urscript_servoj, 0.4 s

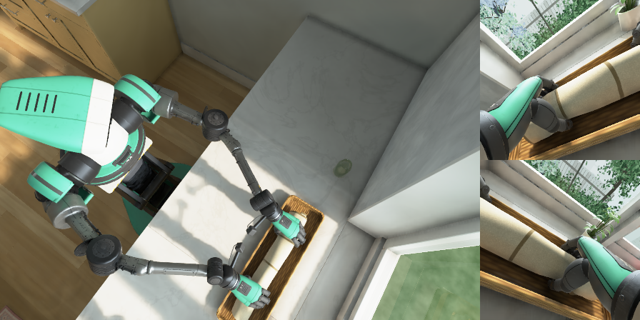R joints 108 16 -118 51 -101 36 -125, 771 -105 945, 20 10 -97, 98 -4 20, 63, tips 15 9 125, 21 87 126, 4 88 126, -12 87 123, -28 91 109. L joints 90 17 -78 49 51 -49 44, 775 100 949, 21 -10 -97, -98 -2 -20, 65, tips 15 -8 125, 21 -88 127, 4 -87 127, -12 -85 123, -29 -90 109. Torso joints 228. Base. Camera 715 -87 2082, -21 29 -93, 83 55 -2
servoj([1.8767, 0.2754, -2.0593, 0.8964, -1.7646, 0.6277, -2.1784]) # right
rq_move(87) # right
set_thumb([0.015, 0.009, 0.125]) # right
set_index([0.021, 0.087, 0.126]) # right
set_middle([0.004, 0.088, 0.126]) # right
set_ring([-0.012, 0.087, 0.123]) # right
set_little([-0.028, 0.091, 0.109]) # right
servoj([1.5729, 0.2937, -1.3654, 0.8598, 0.8988, -0.8582, 0.7631]) # left
rq_move(83) # left
set_thumb([0.015, -0.008, 0.125]) # left
set_index([0.021, -0.088, 0.127]) # left
set_middle([0.004, -0.087, 0.127]) # left
set_ring([-0.012, -0.085, 0.123]) # left
set_little([-0.029, -0.090, 0.109]) # left
set_torso([0.228])
set_base([0.000, 0.000, 0.0000])

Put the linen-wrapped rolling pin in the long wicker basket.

servoj([1.9530, 0.3283, -2.0514, 0.9958, -1.7549, 0.6809, -2.1730]) # right
rq_move(24) # right
set_thumb([0.015, -0.005, 0.124]) # right
set_index([0.021, 0.098, 0.125]) # right
set_middle([0.004, 0.097, 0.126]) # right
set_ring([-0.012, 0.098, 0.121]) # right
set_little([-0.028, 0.098, 0.106]) # right
servoj([1.6295, 0.3539, -1.3881, 0.9636, 0.9352, -0.9195, 0.7910]) # left
rq_move(24) # left
set_thumb([0.015, 0.004, 0.124]) # left
set_index([0.021, -0.098, 0.125]) # left
set_middle([0.004, -0.098, 0.126]) # left
set_ring([-0.012, -0.098, 0.122]) # left
set_little([-0.028, -0.098, 0.106]) # left
